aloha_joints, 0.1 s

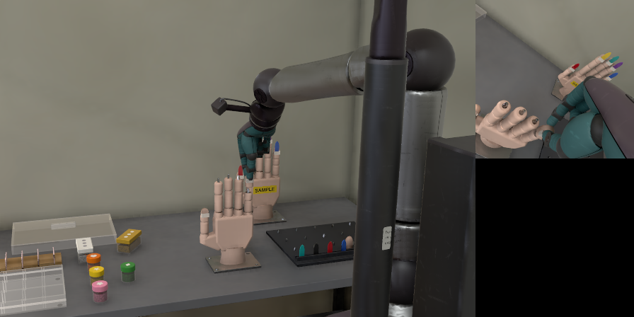R joints 10 -1 23 105 -21 42 34, 503 73 215, 2 -1 -100, 98 -17 2, 1, tips 15 34 124, 16 55 125, 6 46 63, -10 43 56, -22 42 51. Torso joints 539. Camera -708 657 616, 88 -40 -27, -42 -91 1
[0.169, -0.020, 0.399, 1.830, -0.358, 0.741, 0.599, 0.01, 0.015, 0.034, 0.124, 0.016, 0.055, 0.125, 0.006, 0.046, 0.063, -0.010, 0.043, 0.056, -0.022, 0.042, 0.051, 0.539]

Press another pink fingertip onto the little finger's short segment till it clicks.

[0.172, -0.018, 0.396, 1.830, -0.356, 0.738, 0.592, 0.00, 0.016, 0.046, 0.120, 0.018, 0.043, 0.120, 0.006, 0.045, 0.063, -0.010, 0.043, 0.056, -0.021, 0.042, 0.051, 0.539]
